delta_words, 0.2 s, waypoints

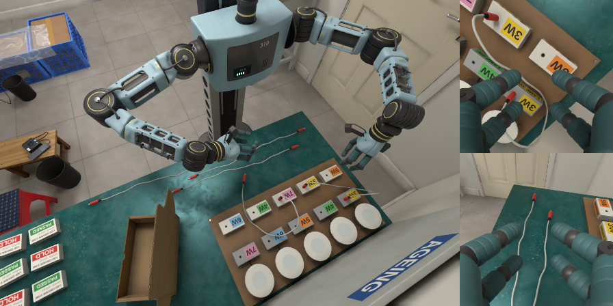R 80 644 382, 76 44 47, 56 -8 -82, 27, tips 19 -22 131, 19 22 131, -19 22 131, -19 -22 131. L 421 661 324, -19 97 -15, 46 22 86, 28, tips 19 22 131, 19 -22 131, -19 -22 131, -19 22 131. Base. Camera 816, 2 88 47, 100 -2 0

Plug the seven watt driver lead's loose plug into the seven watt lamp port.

R right 22 down 38 near 26 tipaway 2 ccw 11 tipleft 1 open 1t500500500i500500500m500500500r500500500 L left 63 up 6 away 2 tipaway 2 ccw 5 tipleft 9 close 1t500500500i500500500m500500500r500500500 B500501500
